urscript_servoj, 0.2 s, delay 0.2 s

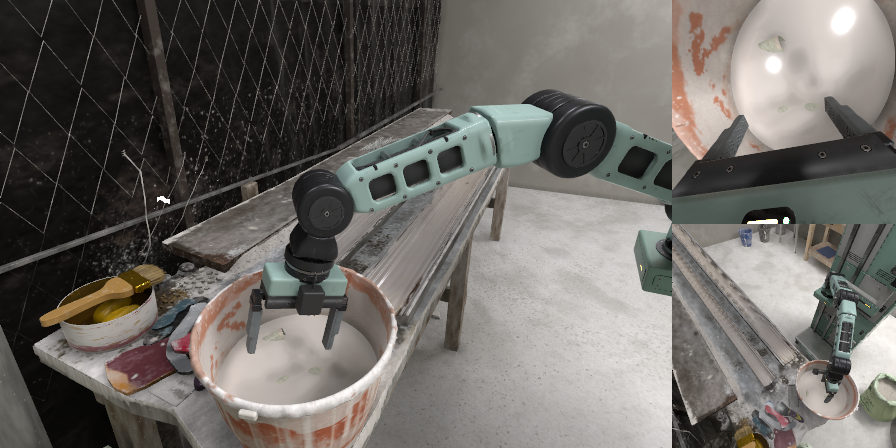R joints -42 62 -5 46 5 58 -99, 789 358 135, 19 16 -97, -66 -71 -25, 108. Torso joints 601. Camera 484 782 562, 42 -80 -42, -89 -46 -3
servoj([-0.7330, 1.0740, -0.0889, 0.8100, 0.0896, 1.0097, -1.7264])
rq_move(5)
set_torso([0.601])

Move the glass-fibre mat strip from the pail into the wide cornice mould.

servoj([-0.7045, 1.1017, -0.0273, 0.8410, 0.0252, 0.9372, -2.0026])
